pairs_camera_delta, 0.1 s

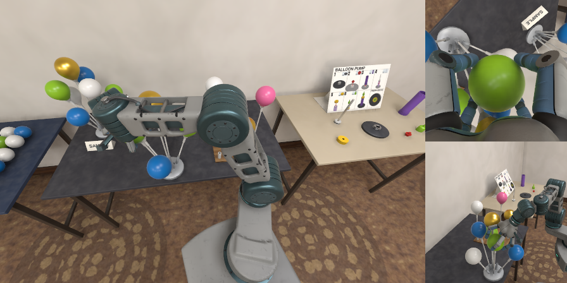R -305 -36 660, -25 18 95, -20 -97 13, 89, tips 0 -53 157, 54 0 157, 0 55 158, -54 0 158. Base. Camera 1564, 0 -66 -75

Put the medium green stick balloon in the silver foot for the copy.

position x=+2 y=+5 z=+7 rotation rx=-0.1 ry=-0.1 rz=+0.0 grip=-15 thumb thumb_x=+0 thumb_y=+16 thumb_z=-3 index index_x=-24 index_y=+0 index_z=-5 middle middle_x=+0 middle_y=-25 middle_z=-5 ring ring_x=+24 ring_y=+0 ring_z=-5 | base forward=+0 left=+0 turn_left=+0.0
